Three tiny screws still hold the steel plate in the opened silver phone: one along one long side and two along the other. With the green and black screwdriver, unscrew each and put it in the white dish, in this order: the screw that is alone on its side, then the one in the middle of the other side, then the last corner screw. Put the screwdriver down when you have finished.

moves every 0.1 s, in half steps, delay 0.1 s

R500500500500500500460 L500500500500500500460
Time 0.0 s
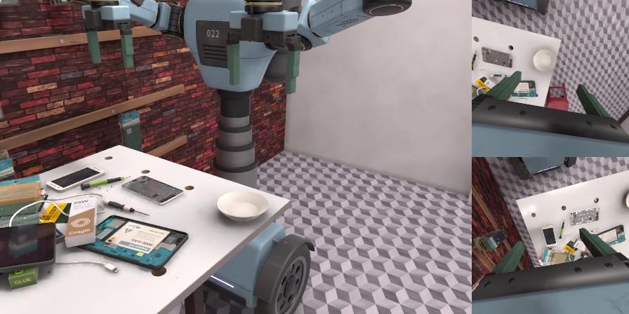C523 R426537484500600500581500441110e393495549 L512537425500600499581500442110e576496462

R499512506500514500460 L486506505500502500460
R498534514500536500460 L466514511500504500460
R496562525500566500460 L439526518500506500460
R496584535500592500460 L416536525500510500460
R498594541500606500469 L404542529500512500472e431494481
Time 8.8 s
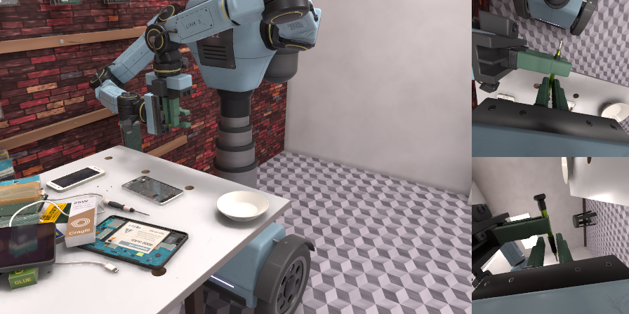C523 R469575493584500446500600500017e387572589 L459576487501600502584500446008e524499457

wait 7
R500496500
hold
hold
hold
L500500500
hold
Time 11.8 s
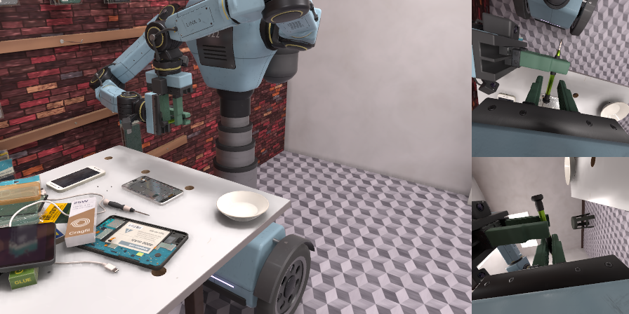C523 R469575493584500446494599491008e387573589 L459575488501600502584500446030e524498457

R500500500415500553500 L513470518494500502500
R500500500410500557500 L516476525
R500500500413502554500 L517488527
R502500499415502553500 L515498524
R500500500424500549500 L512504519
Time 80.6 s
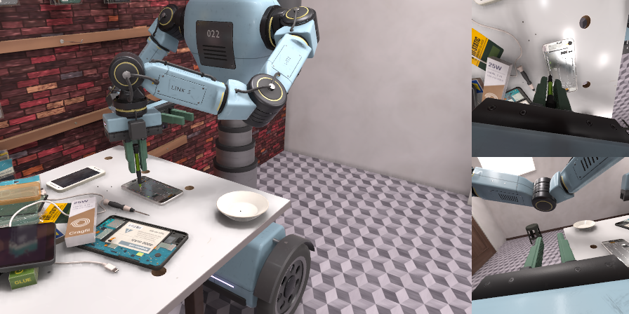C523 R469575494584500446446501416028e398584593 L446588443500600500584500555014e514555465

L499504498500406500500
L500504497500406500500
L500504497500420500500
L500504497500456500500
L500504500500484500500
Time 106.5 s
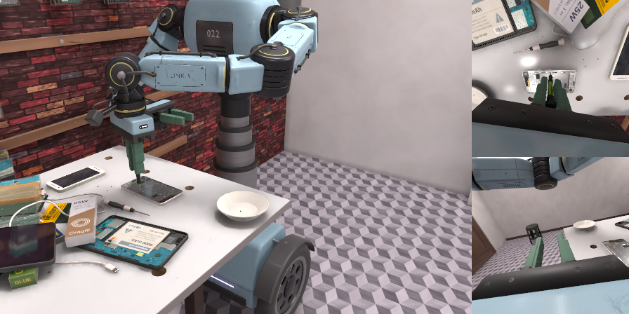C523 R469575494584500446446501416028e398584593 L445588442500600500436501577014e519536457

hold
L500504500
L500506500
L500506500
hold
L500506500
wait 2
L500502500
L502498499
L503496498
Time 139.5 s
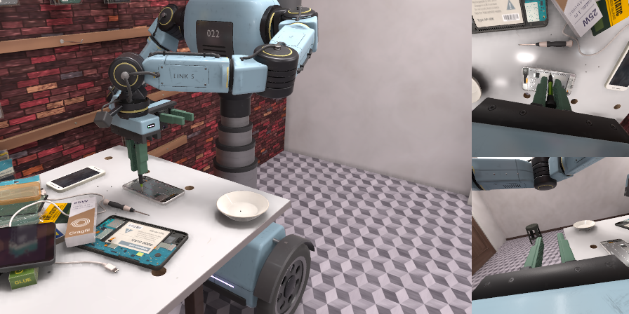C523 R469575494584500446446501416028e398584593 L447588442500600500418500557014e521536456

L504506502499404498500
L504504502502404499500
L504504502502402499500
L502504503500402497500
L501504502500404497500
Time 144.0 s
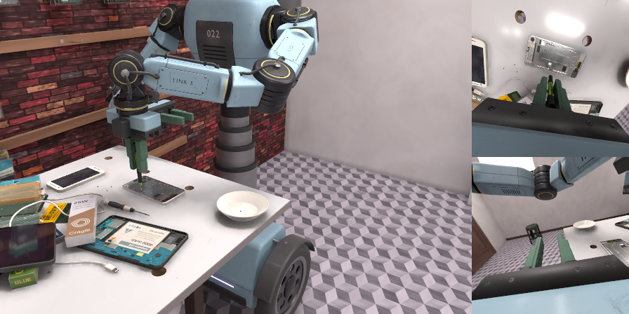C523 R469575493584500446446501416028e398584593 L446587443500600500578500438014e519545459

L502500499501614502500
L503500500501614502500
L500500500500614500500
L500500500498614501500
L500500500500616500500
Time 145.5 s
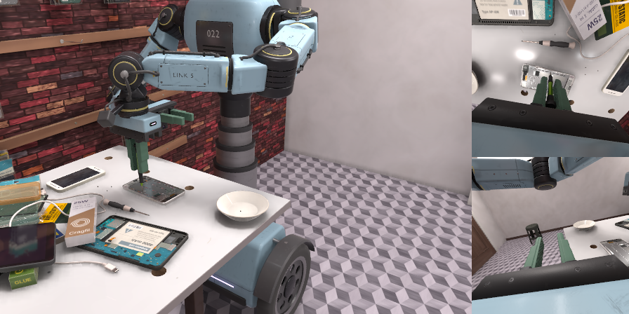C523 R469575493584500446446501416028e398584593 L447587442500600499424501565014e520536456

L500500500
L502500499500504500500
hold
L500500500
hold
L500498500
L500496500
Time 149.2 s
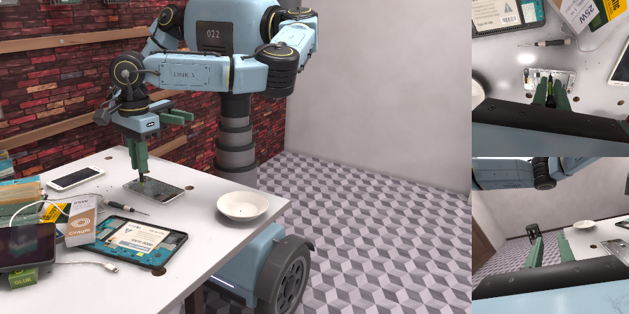C523 R469575493584500446446501416028e398584593 L447587443500600500427500569014e521536456

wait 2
L500502500
L500506500
L500506500
L500504500
L500504500
hold
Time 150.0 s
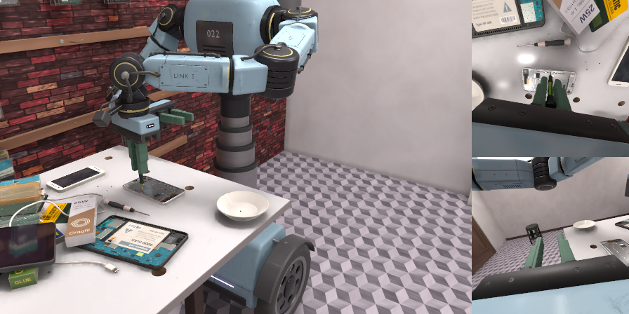C523 R469575494584500446446501416028e398584593 L447588443500600500427500569014e521536456

hold
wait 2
L502504499500476500500
L503504500500438500500
L503504500502412499500
L503504500500402497500
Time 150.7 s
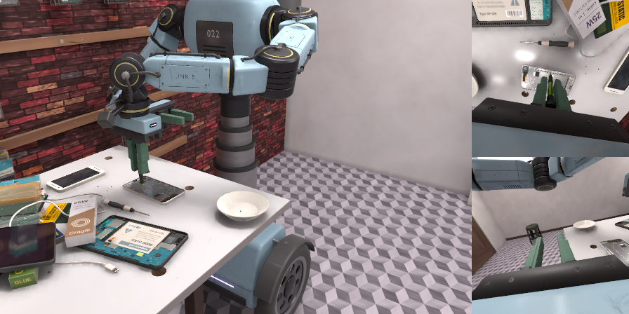C523 R469575494584500446446501416028e398584593 L447588443499600500415500553014e521537456

L503504500500402497500
L503506500499402498500
L504504502500402500500
L504504502500402500500
L501504502502402499500
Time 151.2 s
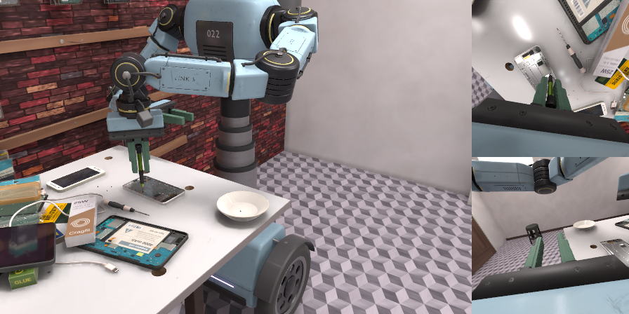C523 R469575494584500446446501416028e398584593 L447588443500600500406500467014e521540457

L501504502500402497500
L501504502500402497500
L500504503499402498500
L500504503500402500500
L500504503500406500500
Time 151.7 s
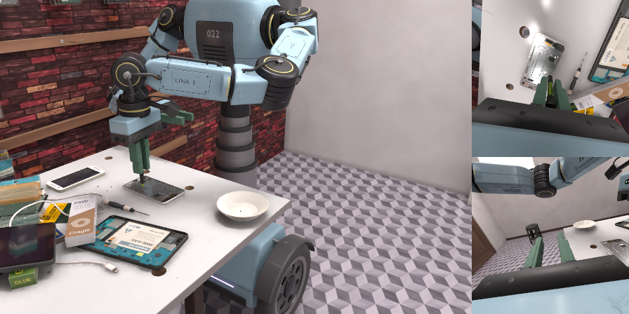C523 R469575494584500446446501416028e398584593 L448588443500600500467500406014e521543458

L501504502502434499500
L501504502502470499500
hold
hold
hold
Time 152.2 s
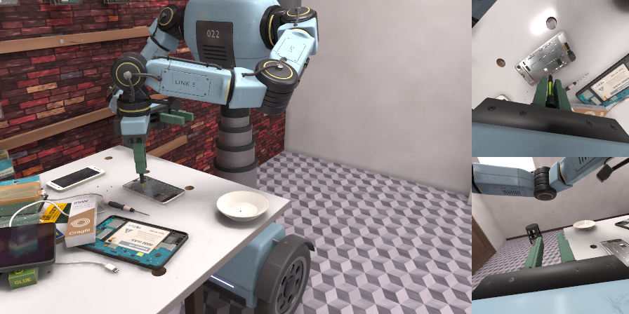C523 R469575494584500446446501416028e398584593 L448588444500600500513500401014e520546459

L500504500500472500500
L498504501500434500500
L498504501500412500500
L498504501500406497500
L498506501502404499500
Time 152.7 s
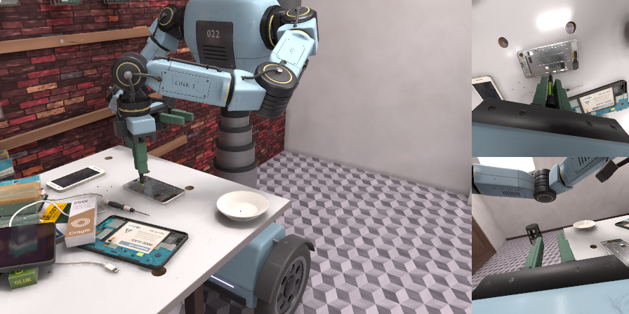C523 R469575494584500446446501416028e398584593 L447588444500600500557500418014e520547460

L498504501500404500500
L498504501500406500500
L497504500500406500500
L497504500502406499500
L499504498500406500500
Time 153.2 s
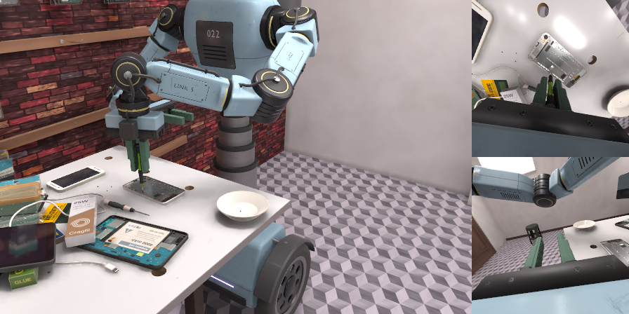C523 R469575494584500446446501416028e398584593 L447588444500600500600500492014e518552462

L499504498500404500500
L499504498500404500500
L499504498500404500500
L499504498500404500500
L499504498500406500500
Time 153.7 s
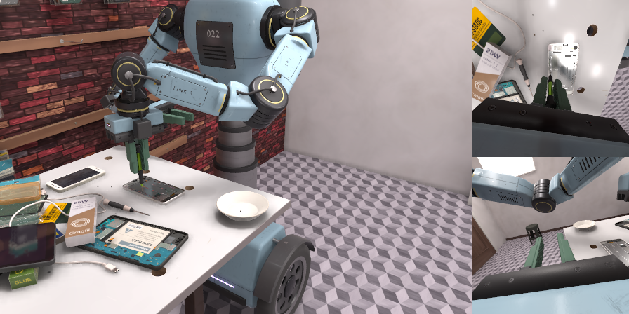C523 R469575494584500446446501416028e398584593 L446588444499600500570501571014e515556465

L500504497500406500500
L500504497500428500500
L500504500500464500500
L500504500
hold
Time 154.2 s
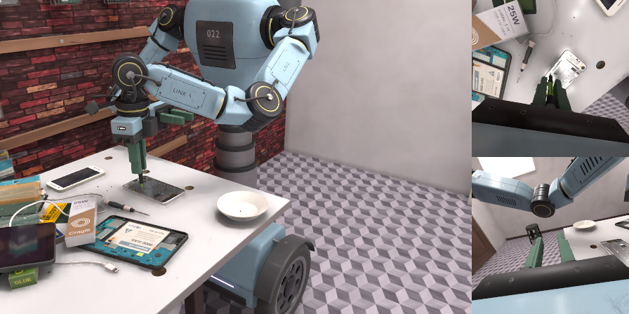C523 R469575494584500446446501416028e398584593 L446588443499600500519500598014e513560468

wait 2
L500502500
hold
L500500500
L500498500
hold
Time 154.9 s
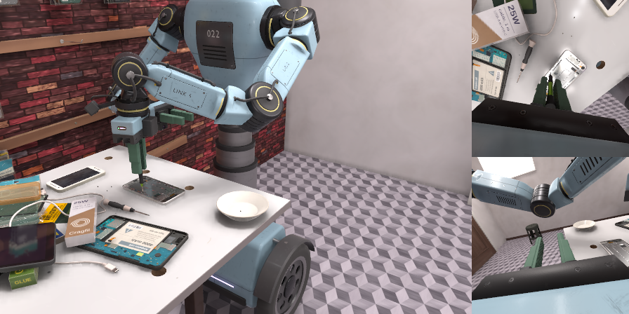C523 R469575494584500446446501416028e398584593 L446588443499600500519500598014e513560468

L500496500
hold
L500496500
hold
L500496500
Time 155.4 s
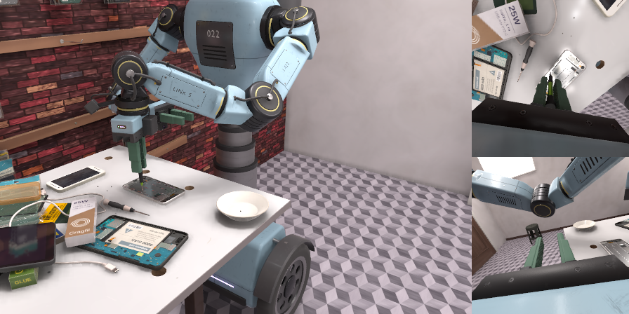C523 R469575493584500446446501416028e398584593 L446587443499600500520500598014e513559468

hold
L498496501
L498494501
L500488500e500488493
L500484500e502482489
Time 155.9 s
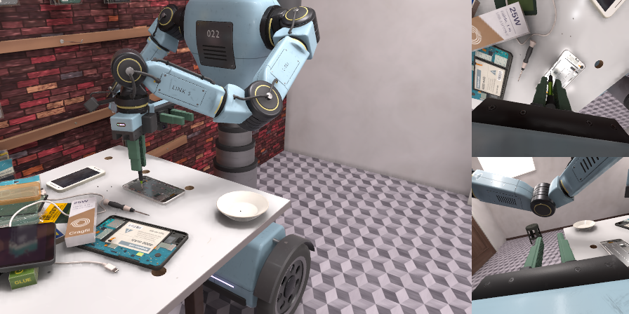C523 R469575493584500446446501416028e398584593 L446586443499600500520500598014e512559468

L500484497e502482489
L500486500e503486490
L500492500
L500496500
hold
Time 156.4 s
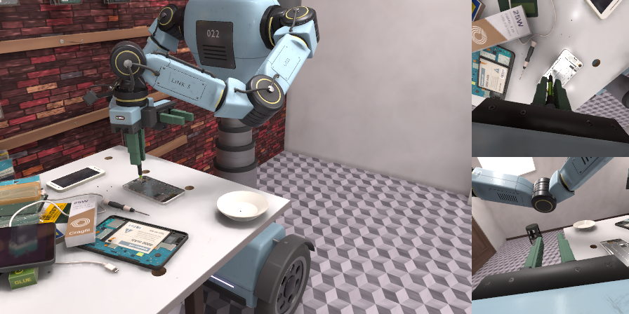C523 R469575493584500446446501416028e398584593 L446582443499600500520501598014e513555466

hold
L500500500500522500500
L500500500500550500500e514476482
L500502500500578500500e527450465
L502502499500596500500e531436462
L502502499502606499500
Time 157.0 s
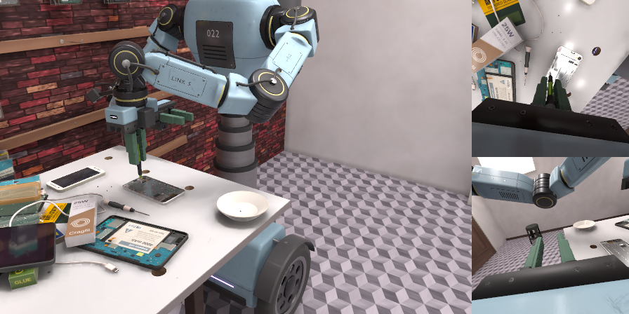C523 R469575493584500446446501416028e398584593 L446583443500600499551501586014e516550462

L502502499503608500500e510472487
L500504500501608502500
L502502499500610500500
L500502500500610500500
L500502500500610500500
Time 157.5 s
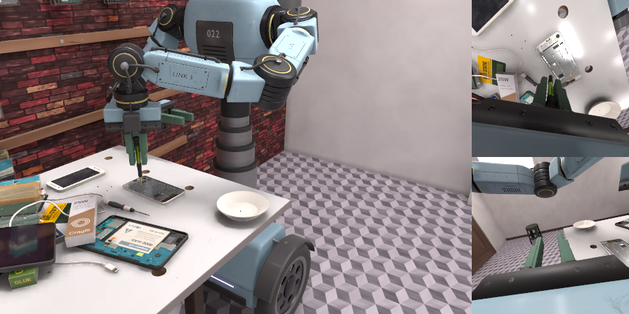C523 R469575493584500446446501416028e398584593 L447583443500600500600500504014e519542458

L502502499500608500500
L500502500500608500500e502486496
L500502500501610502500
L502502499501610502500
L502504499500608500500
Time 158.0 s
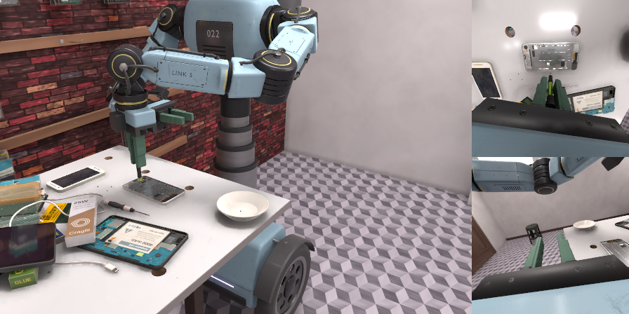C523 R469575494584500446446501416028e398584593 L447584443500600500556500417014e520540457

L500502500500610500500
L498502501500610500500e500486497
L500502500500610500500
L502502499500608503500
L500502500501608502500
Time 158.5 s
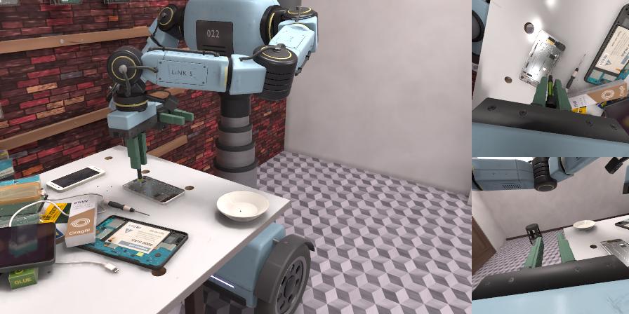C523 R469575493584500446446501416028e398584593 L447585443501600500459500409014e520537457

L500502500500608500500
L500502500500610500500
L502504499498610501500e505490496
L502504499500610503500
L500502500501608502500
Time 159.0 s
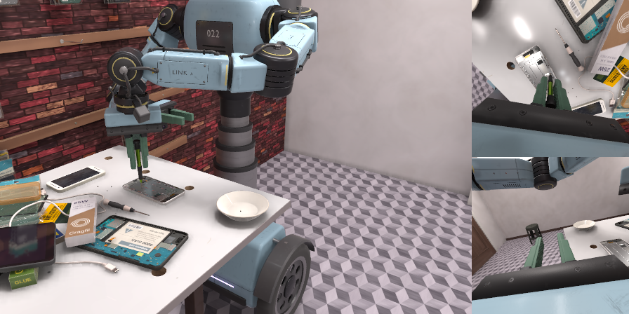C523 R469575493584500446446501416028e398584593 L447585443500600499401500487014e520535456

L500502500500606500500
L499500498500586500500
L500500500500562500500
L500500500500534500500
L500502500500512500500
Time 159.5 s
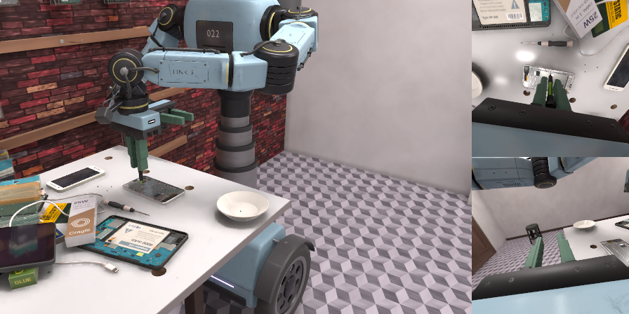C523 R469575493584500446446501416028e398584593 L447586443500600500424500565014e521534456

hold
hold
L500504500
L500508500
hold
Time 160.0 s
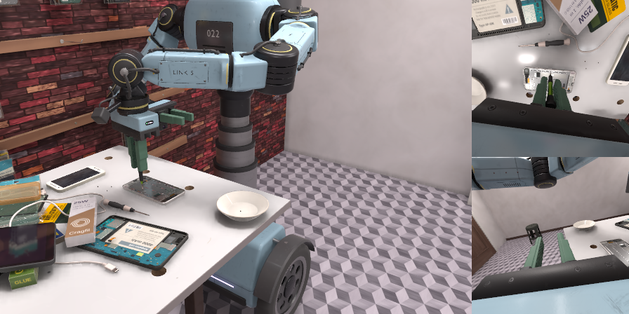C523 R469575493584500446446501416028e398584593 L447586443500600500428500569014e521535456

L500502500
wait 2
L500502500
L500504500
L500506500
L500504500
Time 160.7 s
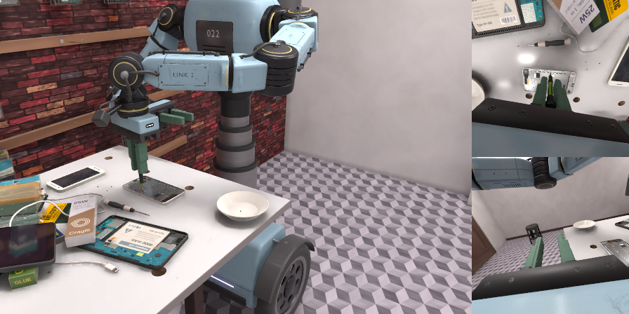C523 R469575493584500446446501416028e398584593 L447587443500600500427500569014e521535456

L500504500
hold
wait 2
L500504500500498500500
L502504499500468500500
L503504500500430500500
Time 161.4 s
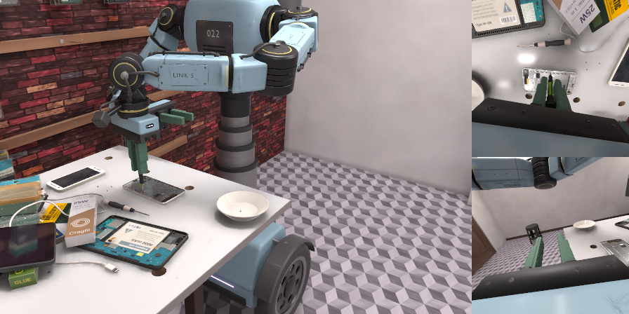C523 R469575494584500446446501416028e398584593 L447588443500600500427500568014e521535456

L503504500500410500500
L503504500500406500500
L503504500502404499500
L503504500500402497500
L504504502500402497500
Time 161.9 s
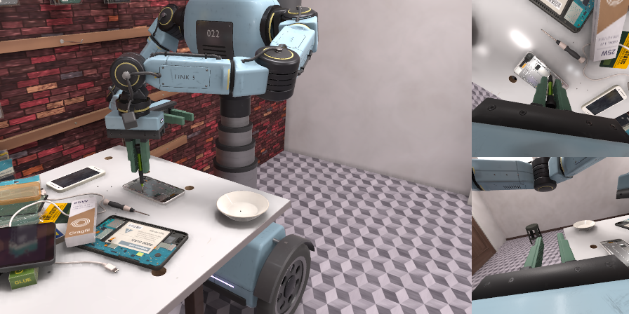C523 R469575494584500446446501416028e398584593 L447588443500600500400500500014e521538456

L504504502499404498500
L504504502500404500500
L502504503500402500500
L502504503502402499500
L501504504502404499500
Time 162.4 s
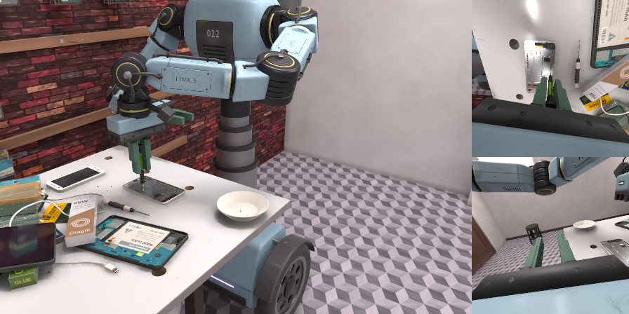C523 R469575494584500446446501416028e398584593 L448588443500600500437500422014e521541457

L500504503500404497500
L500504503500402497500
L500506503500402500500
L500504503500404500500
L500504503502404499500
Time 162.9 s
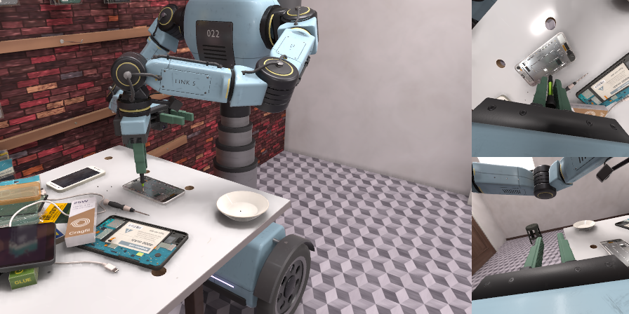C523 R469575494584500446446501416028e398584593 L448588444500600500521500402014e521545458

L497504502502404499500
L498504501500404500500
L498504501500402500500
L498504501502402499500
L497504500502404499500
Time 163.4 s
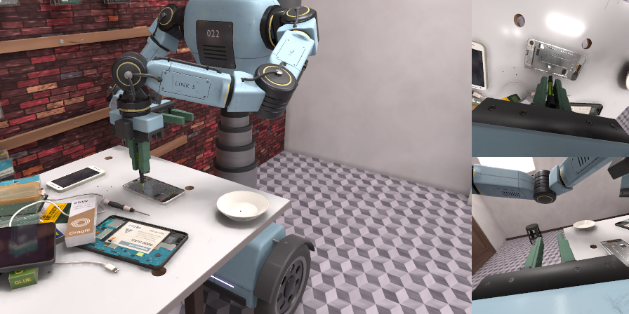C523 R469575494584500446446501416028e398584593 L447588444500600500589500454014e519549460

L497504500500404500500
L497504500500404500500
L497504500500404500500
L499506498500404500500
L499504498500404500500
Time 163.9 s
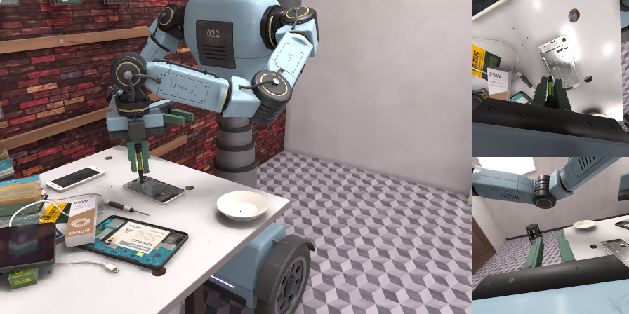C523 R469575494584500446446501416028e398584593 L447588444499600500592500540014e517553463

L500504497500404500500
L500504497502404499500
L500504497500408500500
L499504498499440498500
L500504500
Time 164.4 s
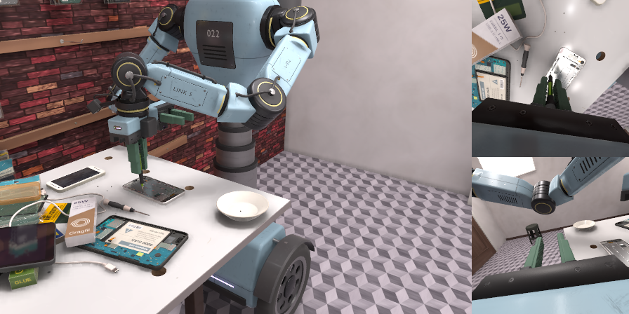C523 R469575494584500446446501416028e398584593 L446588443499600500528500596014e514558467

L500504500500496500500
hold
hold
hold
hold
L500502500
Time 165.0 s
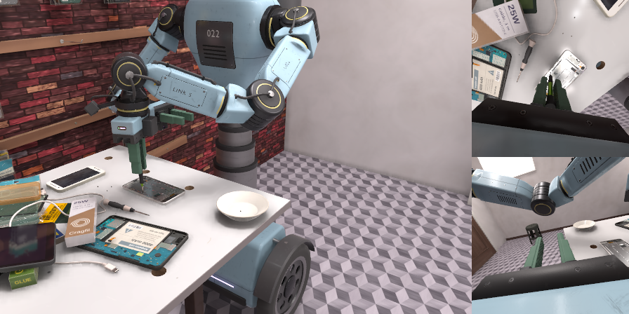C523 R469575494584500446446501416028e398584593 L446588443500600500519500598014e514558467

hold
L500500500
L500498500
hold
L500496500
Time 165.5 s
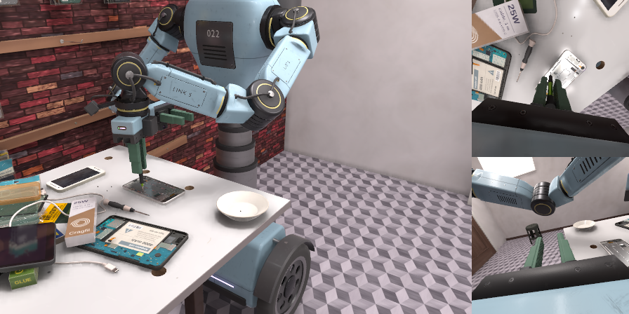C523 R469575493584500446446501416028e398584593 L446588443500600500519500598014e514558467

hold
L500496500
hold
L499496498
L499496498
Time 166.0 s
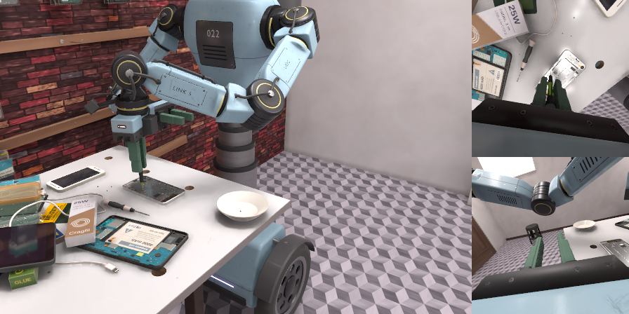C523 R469575493584500446446501416028e398584593 L446587443500600500519500598014e514558467

L500494500
L500492500
L500488500
L500484500
L500484500
